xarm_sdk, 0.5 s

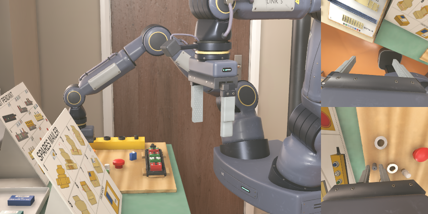R 582 -316 41, 0 0 -100, -95 30 0, 27. L 449 369 317, 0 0 -100, 0 -100 0, 110. Base. Camera 841 1131 523, -35 -92 -20, -93 36 0
right.set_servo_cartesian([582.1, -316.3, 40.7, -179.9, 0.0, -107.5])
right.set_gripper_position(206)
left.set_servo_cartesian([449.5, 368.9, 317.4, 179.9, 0.1, 0.0])
left.set_gripper_position(850)
base.move(0.0, 0.0, 0.0)

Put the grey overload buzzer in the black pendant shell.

right.set_servo_cartesian([581.9, -316.4, 39.7, -180.0, 0.0, -107.5])
right.set_gripper_position(0)
left.set_servo_cartesian([449.5, 368.9, 317.4, 179.9, 0.2, 0.0])
base.move(-0.2, -0.1, 0.0)
